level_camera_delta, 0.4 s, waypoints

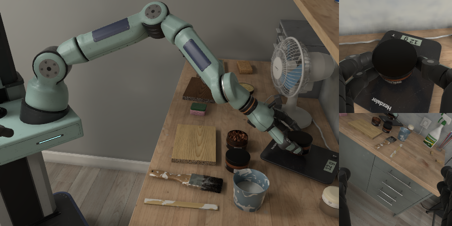R -393 435 588, 88 46 10, 26 -30 -92, 152, tips 0 -92 177, 15 90 178, -15 90 178. L 390 597 821, 80 58 -15, -18 0 -98, 65, tips 0 44 176, 15 -46 178, -15 -41 178. Camera 670, 0 52 86, 100 0 0

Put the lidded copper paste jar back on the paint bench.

R500500500 L500486500500500500485t500486498i500514498m500509499
